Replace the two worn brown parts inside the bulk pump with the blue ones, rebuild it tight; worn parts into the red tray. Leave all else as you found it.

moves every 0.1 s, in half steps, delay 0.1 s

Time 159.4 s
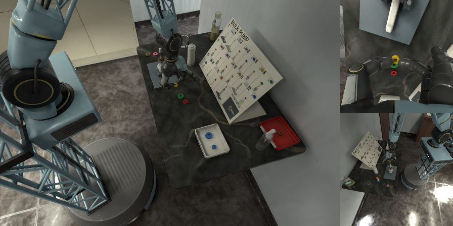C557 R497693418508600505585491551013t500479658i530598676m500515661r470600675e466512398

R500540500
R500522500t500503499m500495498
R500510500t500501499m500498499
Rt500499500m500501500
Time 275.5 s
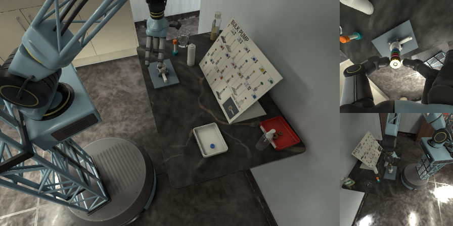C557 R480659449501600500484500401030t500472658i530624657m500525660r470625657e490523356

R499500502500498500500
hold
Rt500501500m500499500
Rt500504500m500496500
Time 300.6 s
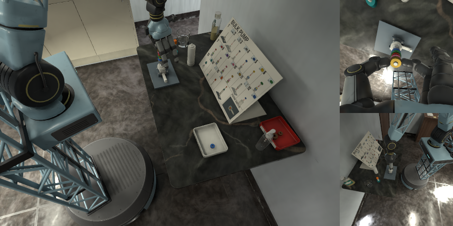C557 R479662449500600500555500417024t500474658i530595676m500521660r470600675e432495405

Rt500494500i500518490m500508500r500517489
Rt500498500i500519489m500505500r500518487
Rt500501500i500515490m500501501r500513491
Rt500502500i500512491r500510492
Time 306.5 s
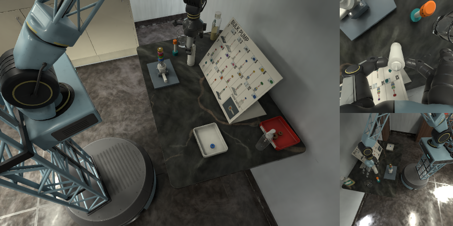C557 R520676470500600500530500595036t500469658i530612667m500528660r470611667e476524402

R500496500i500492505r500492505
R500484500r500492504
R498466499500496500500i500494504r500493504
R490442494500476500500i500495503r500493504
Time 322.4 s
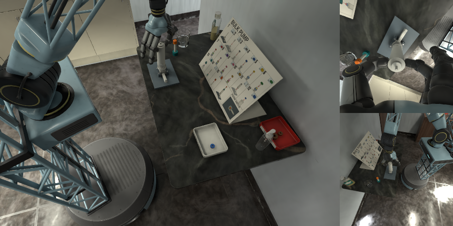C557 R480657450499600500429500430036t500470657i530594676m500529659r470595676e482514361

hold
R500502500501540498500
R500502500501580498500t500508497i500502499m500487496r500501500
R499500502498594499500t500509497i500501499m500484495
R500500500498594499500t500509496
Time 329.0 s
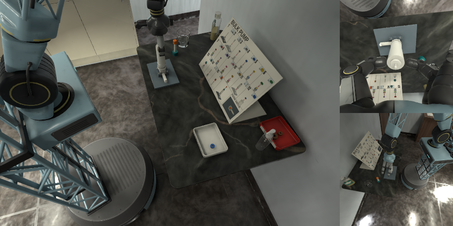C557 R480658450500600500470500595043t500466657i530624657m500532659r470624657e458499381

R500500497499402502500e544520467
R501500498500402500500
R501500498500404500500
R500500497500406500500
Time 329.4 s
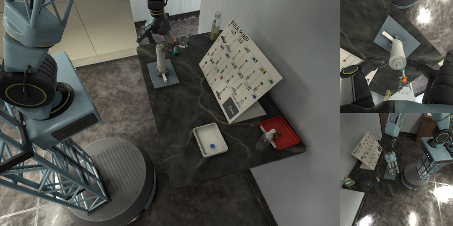C557 R480658450501600500412500548045t500465657i530624657m500533660r470624657e466503374

R501500498500406503500m500499500
R503500497500406503500e546532463
R501502498500408500500
R501500498500410500500
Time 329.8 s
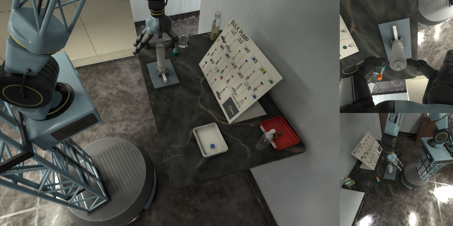C557 R480658450500600500403500477046t500465657i530624657m500534660r470624657e475509366

R501500498500410500500m500498500e543536466
R503500497502410501500
R501500498500412503500
R500500500499412502500
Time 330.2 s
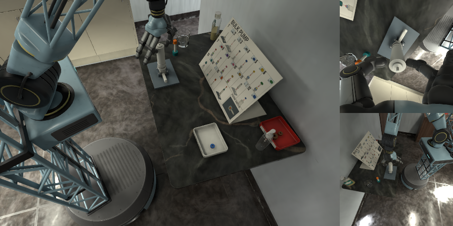C557 R480658449500600501440500420044t500465657i530624657m500533660r470624657e484517359

R502500501500418500500m500501500
R503500500500448500500
R500500500500482500500
R499500502
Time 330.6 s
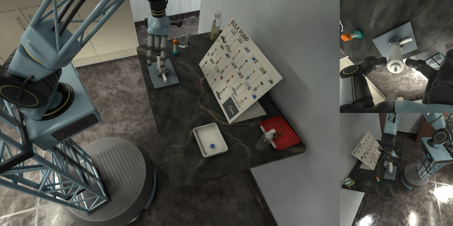C557 R481658449500600500485500401045t500465657i530624657m500533660r470624657e489522356

hold
Rt500503500m500498500
Rt500506500m500495500
Rt500506500
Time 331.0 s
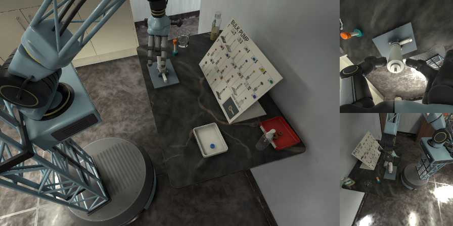C557 R481658450500600500485500401043t500466657i530624657m500533660r470624657e488522356

Rt500505500m500495500
Rt500499500m500495500
Rm500495500
Rt500502499m500496498r500500501
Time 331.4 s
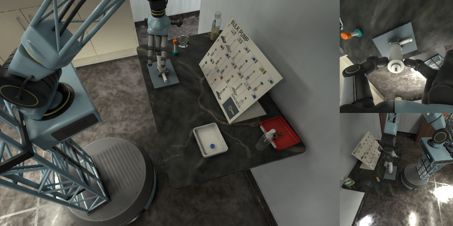C557 R481658450500600500484500401036t500469658i530624657m500527660r470624657e488522356

Rt500510496i500496503m500487493r500496504
Rt500516493i500493506m500478488r500493506
Rt500517492i500493506m500475486r500493506
R498498499500504500500t500518492i500492506m500474486r500492506
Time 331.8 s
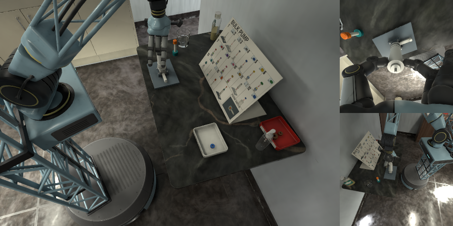C557 R481658450500600500484500401033t500470657i530620661m500526659r470620661e488522356

R498500499500534500500i500492506r500492506
R497500500500568500500i500492506r500492506e476472519
R497500500498586499500i500492505r500492505
R497500503498590499500i500492505r500492505
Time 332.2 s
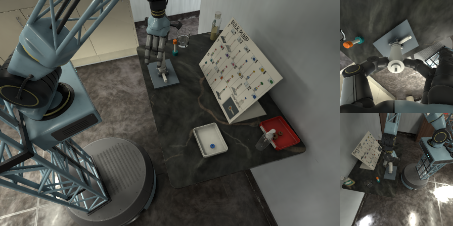C557 R480658449500600500452500412032t500471658i530611668m500526660r470611668e484516359

R498500506500590500500i500494504m500473486r500492505
R499500507501592498500i500493504r500492505e465470531
R499502510500594497500
R501502511501594498500i500498501r500497501
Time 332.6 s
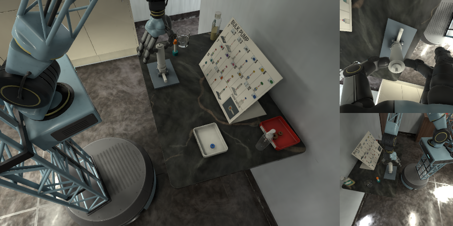C557 R480658448500600500407500464032t500472658i530602673m500528660r470602674e475509366

R502502513501594498500i500498501m500471485r500499500
R505502515501596498500
R507502517500598497500r500497501
R505502515498598499500
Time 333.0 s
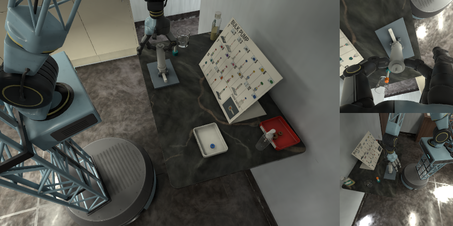C557 R479658448500600500406500535033t500472658i530600675m500528659r470599674e466502373

R507504514498600499500
R508504512500600497500i500499500m500472486r500497501
R506506511500598497500
R509506508500598500500i500498500
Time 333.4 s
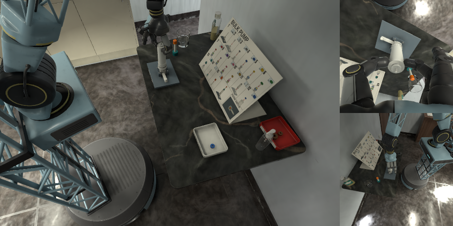C557 R479658449500600500456500590033t500471657i530599675m500527659r470595676e457498381

R510506506500602500500i500497501e474494530
R510508504500604500500e472496532
R508508499500604500500e472494532
R511506496500604500500e471496530
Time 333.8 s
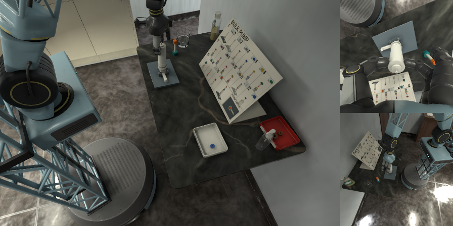C557 R478658451500600500532500595033t500471657i530596676m500527660r470594676e450496388

R514506493500604500500e472496529
R514506491500604500500e473496525
R513506488500604500500e473496525
R512506486500604500500e473498525
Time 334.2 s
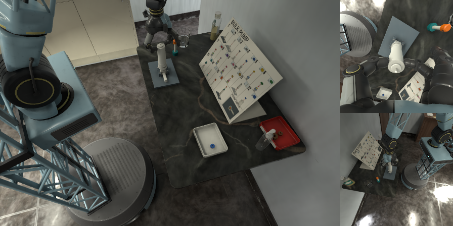C557 R479658451500600500590500544033t500471657i530596676m500527660r470594676e442495394

R507506485500604500500
R505506485499602502500
R502508486499602502500
R500508484500604500500
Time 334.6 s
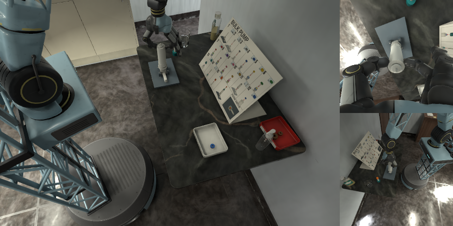C557 R481658451499600500595501467033t500471657i530596676m500527660r470594676e436495400

R496506483500604500500
R493506483499604502500
R492506485499602502500
R493506486497586500500
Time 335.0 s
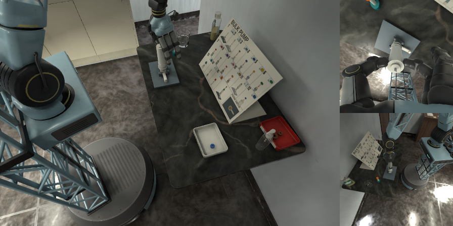C557 R481659450500600501543501410033t500469658i530596676m500525660r470594676e429495406

R492506488497560500500
R492506491500542500500
R491506492500538500500
R491504492499538502500
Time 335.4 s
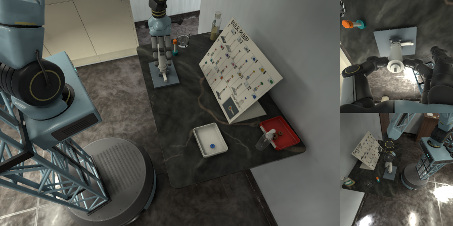C557 R481659449500600501499501400032t500469658i530596676m500525660r470594676e425495409

R491504495499536502500
R493506496500536500500
R490504496497538500500
R489504498497538500500
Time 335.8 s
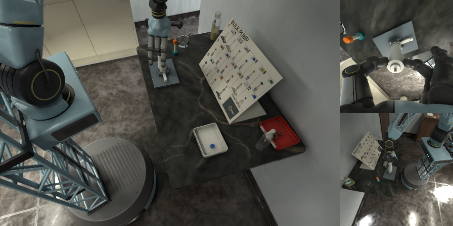C557 R481659449500600501470501405032t500469658i530596676m500525660r470594676e423496412

R490504499500538500500
R490504499500538500500e492502509
R492504501499538502500e490504512
R490504502499526502500
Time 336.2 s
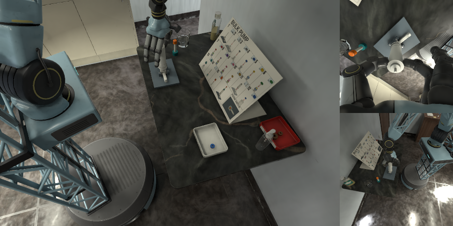C557 R481659448500600501443501418032t500470658i530596676m500525660r470594676e421496414

R490504502500510500500
hold
hold
R500500500500500500500
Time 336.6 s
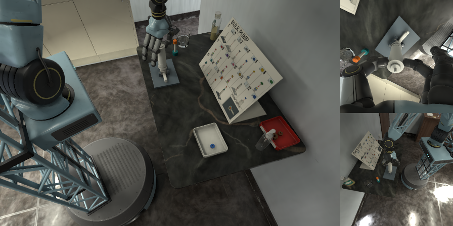C557 R481659448500600501436501423032t500470658i530596676m500525660r470594676e420497414

hold
R497500500
hold
R500500500500500500500
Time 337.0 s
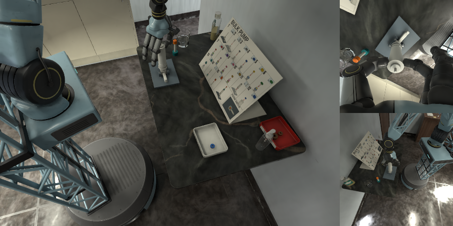C557 R481659448500600501435501424032t500470658i530596676m500525660r470594676e420497414

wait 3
Rt500516493i500499500m500476487
Rt500507497m500488495
Rt500499500i500501500m500499500
Ri500501500m500501500
Rt500499500
Rt500499500m500501500
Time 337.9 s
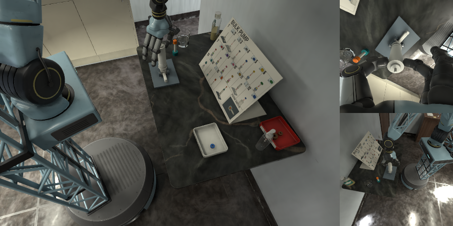C557 R482659448500600501435501424036t500468658i530596676m500527660r470594676e420497414

Rt500498500m500502500
Rt500494500i500505497m500506500r500506497
Ri500516491m500507500r500518491
Rt500497500i500519489m500505500r500520489
R500500500500498500500t500501500i500519488m500501500r500519488
R497500500498472499500t500501500i500514490r500513490
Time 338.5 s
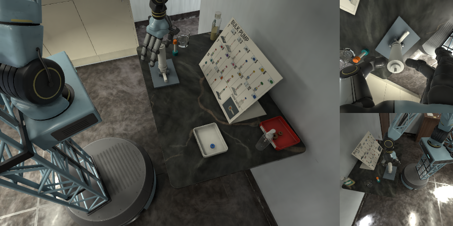C557 R481659448500600501435501424047t500463658i530612667m500534660r470611668e420497414

R492502501498438499500t500501500i500509492r500510492
R492502501500420500500i500505495r500506494
R497500500500416500500i500502498r500504497
R500500500500414500500t500501500i500503497
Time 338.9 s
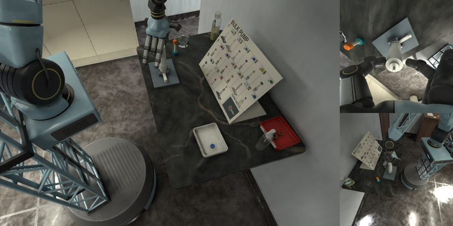C557 R480659449500600500477500403046t500464658i530620661m500533660r470623659e424496411

R500500500500414500500i500503497
R501500498500416500500t500502500i500505496
R501498498501418498500
R500498500500442500500i500505496
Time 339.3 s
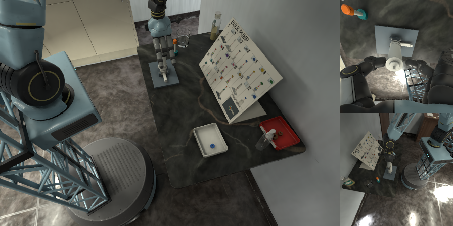C557 R481660449500600500541500409046t500464658i530620661m500533660r470625657e430495406

R498500499500476500500t500502499i500504496
hold
Rt500502499
Rt500499501i500501499m500499500
